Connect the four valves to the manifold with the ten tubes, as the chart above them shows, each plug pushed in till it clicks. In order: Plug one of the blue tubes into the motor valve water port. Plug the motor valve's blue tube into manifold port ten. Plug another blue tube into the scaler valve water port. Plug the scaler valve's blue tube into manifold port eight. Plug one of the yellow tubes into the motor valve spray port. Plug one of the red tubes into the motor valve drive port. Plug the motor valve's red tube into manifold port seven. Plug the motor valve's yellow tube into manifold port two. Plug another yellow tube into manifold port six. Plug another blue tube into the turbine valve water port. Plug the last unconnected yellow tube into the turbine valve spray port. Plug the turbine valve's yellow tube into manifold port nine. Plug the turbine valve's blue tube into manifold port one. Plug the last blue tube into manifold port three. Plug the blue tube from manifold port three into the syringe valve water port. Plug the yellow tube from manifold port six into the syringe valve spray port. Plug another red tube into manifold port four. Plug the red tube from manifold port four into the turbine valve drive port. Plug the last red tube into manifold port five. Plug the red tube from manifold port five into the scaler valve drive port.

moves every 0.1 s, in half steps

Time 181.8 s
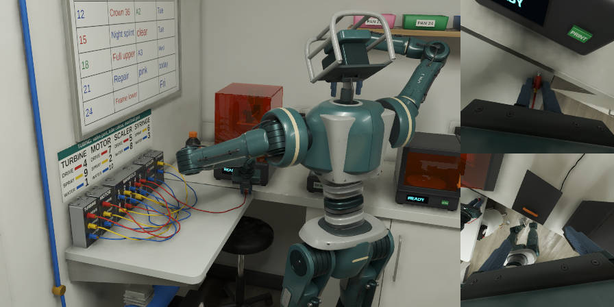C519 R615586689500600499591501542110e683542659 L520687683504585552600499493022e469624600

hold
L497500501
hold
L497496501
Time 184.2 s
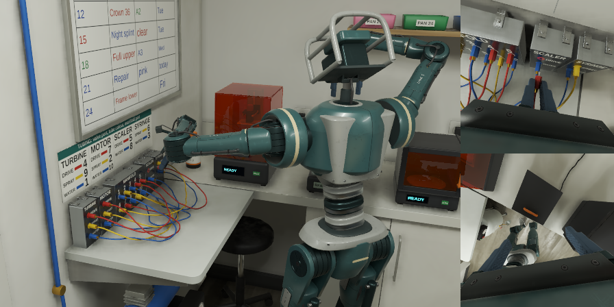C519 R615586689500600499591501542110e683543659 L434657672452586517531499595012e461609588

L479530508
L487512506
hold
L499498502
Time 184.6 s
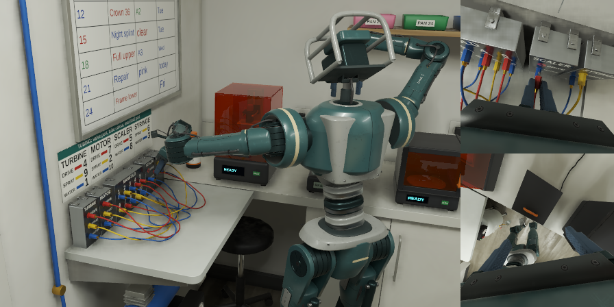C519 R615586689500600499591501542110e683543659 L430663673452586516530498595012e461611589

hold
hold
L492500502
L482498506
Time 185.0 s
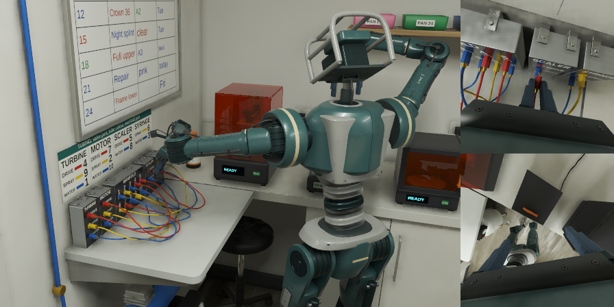C519 R615586689500600499591501542110e683543659 L429662673452586516530498595012e461611589

L480498506
L481500507501500503500
L482500506
L482500506
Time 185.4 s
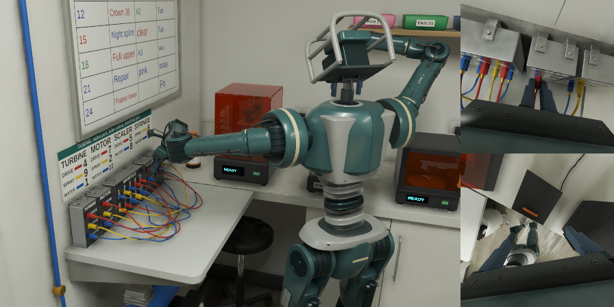C519 R615586689500600499591501542110e683543659 L425662675452586516530499595012e462611591

L477500507
L474500508502500501500
L474500508
L482500506
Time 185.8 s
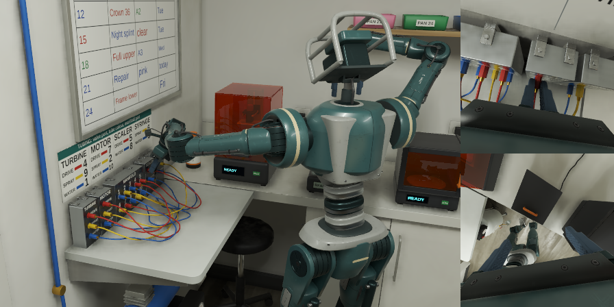C519 R615586689499600499591501542110e683543659 L424662675453587516530499595012e462611592

hold
hold
L493500503e498492496
L503500499
L504500498
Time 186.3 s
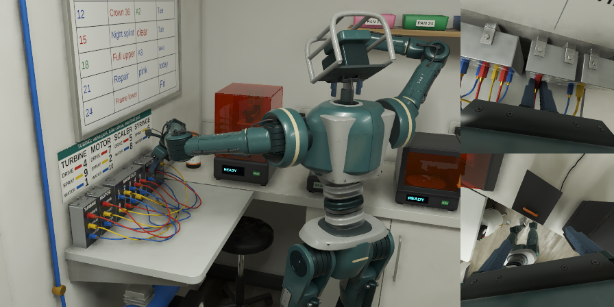C519 R615586690500600499591501542110e683542659 L424662675452586516530499596012e462610592

hold
hold
hold
L503500499498500499510
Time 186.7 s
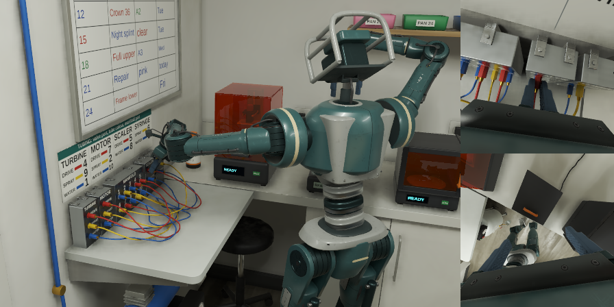C519 R614586690500600499591501542110e683542659 L424662675451586517530498595012e462610591

hold
hold
hold
L503496499
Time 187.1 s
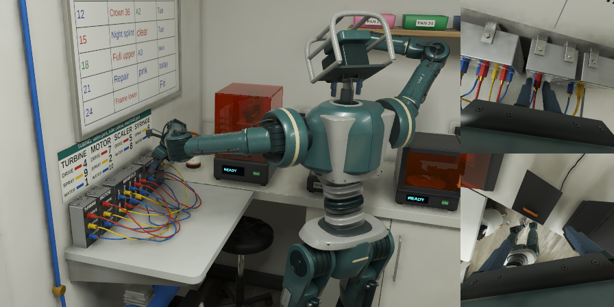C519 R615586689500600499591501542110e683542659 L424662675452586516530499595022e462610591

L518480494
L532460486
L541450471
L545450457500500500538
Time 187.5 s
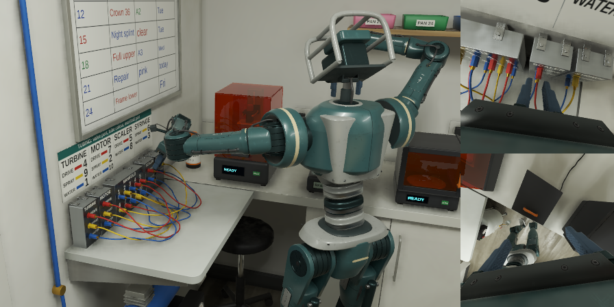C519 R615586690500600499591501542110e683542659 L429657673452586517530499595022e461607587

L547452446
L547454442
L549454438
L549454438
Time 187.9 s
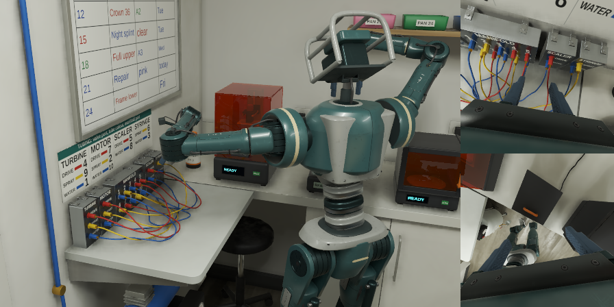C519 R615586690500600499591501542110e683543659 L440645660451586517530498595054e459604576

L547454437
L547454437
L550454437
L545458441
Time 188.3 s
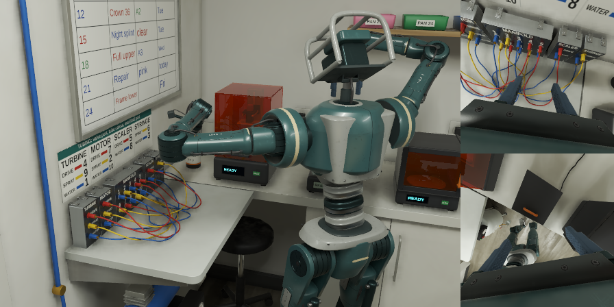C519 R615586689500600499591501542110e683542659 L449636648451586517530498595060e459600565

L527472463
L510490487
hold
hold
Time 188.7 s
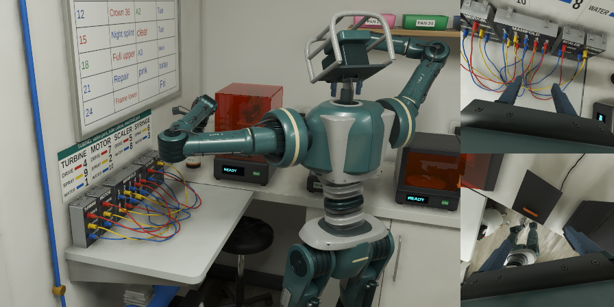C519 R615586690500600499591501542110e683542659 L454632642451586517530499595060e460599562

hold
hold
hold
hold
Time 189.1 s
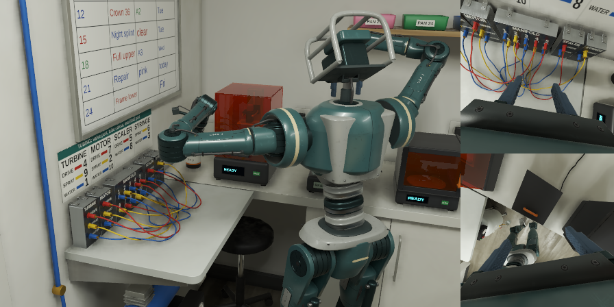C519 R615586689500600499591501542110e683542659 L454632642452586517530499595060e460599562

hold
hold
hold
hold
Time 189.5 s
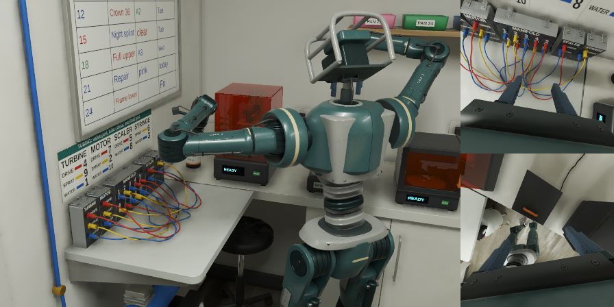C519 R615586689500600499591501542110e683542659 L454632642452586517530499595060e460599562

done
